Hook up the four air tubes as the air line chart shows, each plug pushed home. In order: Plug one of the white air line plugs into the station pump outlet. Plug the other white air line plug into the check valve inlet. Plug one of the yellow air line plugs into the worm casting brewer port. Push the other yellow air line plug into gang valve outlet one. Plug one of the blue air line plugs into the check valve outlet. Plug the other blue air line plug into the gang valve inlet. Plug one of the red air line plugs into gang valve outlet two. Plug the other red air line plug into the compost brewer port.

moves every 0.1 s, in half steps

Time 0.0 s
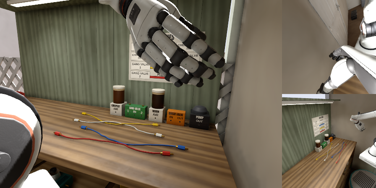C511 R532487330589545504482544412136t521485675i530648677m506649678r482650673l460647646e452429262

R500500498
Ri499500500m500498500
Ri497500500m500473498r500485502l500497502
Ri494500500m501437479r501441491l502469509
Ri493500499m502423446r502416458l509424494
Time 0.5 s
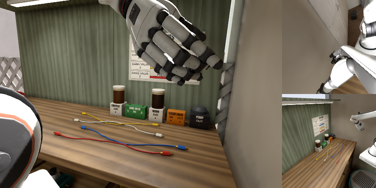C511 R532487330589545504482544412118t521485675i525648677m506600666r483608670l462627654e452429262

Rm503445439r503429424l510414454
Rm502477457r502468434l506445436
Rr501494466l501486451
Rm500498491r501500492l501501482
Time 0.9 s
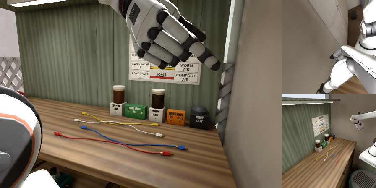C511 R532487330589545504482544412097t521484675i522643678m509562612r485556596l469555591e452429262

Ri499501500m500500493r501500497l501501491
R503502507497496503500t500506501i500496500
R502504517494490507500t500511501i500490500
R503508531489484512500t500513501i500488500
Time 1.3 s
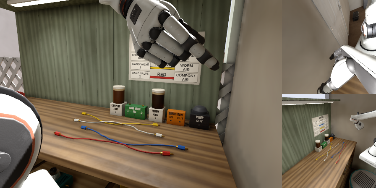C511 R532488332588547506484542410088t522490676i522638678m509562605r486557594l470555585e453429263

R503510542486480517500t500513500i500489500
R502514546483476519500t500512500i500488500
R501514548484474517500t500512500i500488500
R499514547484474517500t500513500i500489500
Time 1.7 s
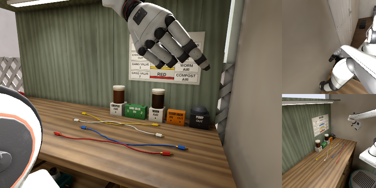C511 R531492344578561515497527404061t522508677i522620678m509562605r486557594l470555585e454428269

R499516547483474519500t500512500i500488495
R500518545485474519500t500510499i500488488
R498516545486474517500t500509494i501488481
R495516546486472517500t500510487i502489484
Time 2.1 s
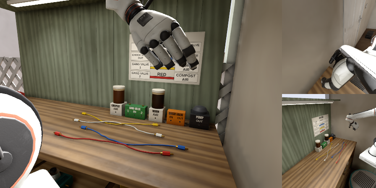C511 R530496354566572520511517402041t522521675i522605666m509562605r486557594l470555585e456428276

R493518546486472517500t501509485i502490491
R494518544486472517500t500503491i501497497
R492518543486472515500t501506490i500497499
R492518543486472515500t501509493i500498500
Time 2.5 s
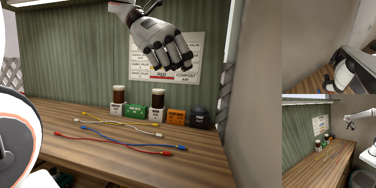C511 R528501366550583523532507405026t523532658i524597656m509562605r486557594l470555585e458428282

R490518543486472515500t500506500i501493498m500500498r500501498l500501499
R490520543486472515500t500498500i500499500m500500501r500501500l500501500
R490520541486472515500t501499498m500500501
R492516535487474513500
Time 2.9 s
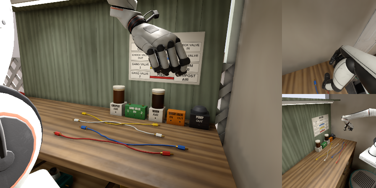C511 R525506375535591521550501414023t524534655i524595656m509562605r486557593l469556585e459429289

R492512527491480510500t501502498
R494508515496488507500t500505499i500497499
Rt501512497i502489496m500500496r499500497l501500497
R500498498500498500500t500502500i500500501m500501500r499500500l501499500
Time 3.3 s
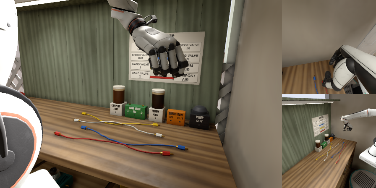C511 R523508378530593520557500418012t524542653i525589654m509562603r486557592l470556583e460429292

Rt500499501i500503501m500500501r500500501
Ri499506502r500500502
B500500505
B500499518
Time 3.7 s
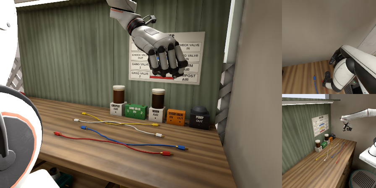C511 R522508379529593521558500419018t524539655i524595656m509562605r486557594l470555585e460429292

B501498534
B501497548
B501496558
B501496565
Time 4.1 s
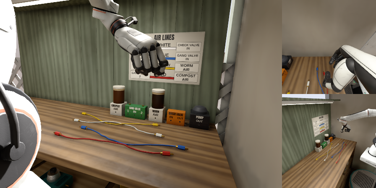C511 R505508389526593525570500429018t524539655i524595656m509562605r486557594l470555585e457429293

B502496566
B502496561
B501497554
B500498540
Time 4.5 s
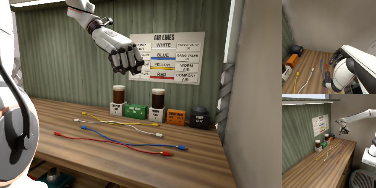C511 R484508397521593529581499442018t524539655i524595656m509562605r486557594l470555585e453429294

B500499524
hold
hold
hold
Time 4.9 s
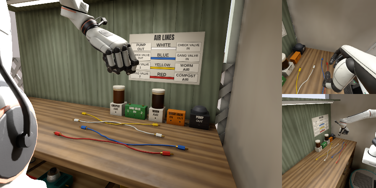C511 R480508398521593529583499444018t524539655i524595656m509562605r486557594l470555585e452429294

hold
R500500498
R500508498e500510500
R500522498e500524500
R502534499e500536500
